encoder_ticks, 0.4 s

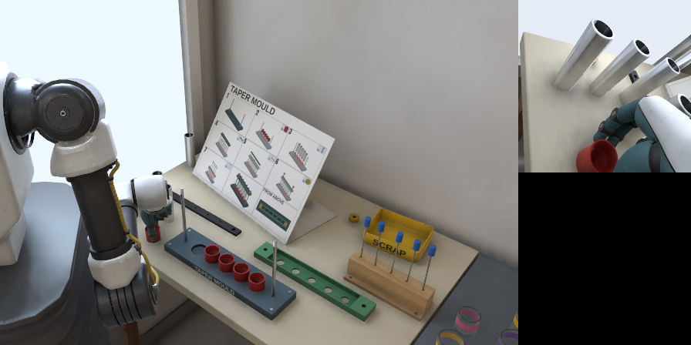R joints -23 9 118 6 -57 4, 319 -264 809, 0 0 -100, 100 2 0, 31, tips 15 23 125, 24 69 126, 6 69 125, -10 40 60, -21 40 55. Torso joints 431. Base. Camera -787 -350 1729, 81 -14 -56, -16 -99 1
1781,2155,3387,2117,1403,2090,31,15,23,125,24,69,126,6,69,125,-10,40,60,-21,40,55,431,0,0,2048

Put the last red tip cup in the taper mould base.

1767,2155,3414,2110,1395,2104,16,16,34,122,23,63,124,6,64,124,-10,41,57,-21,40,53,431,0,0,2048
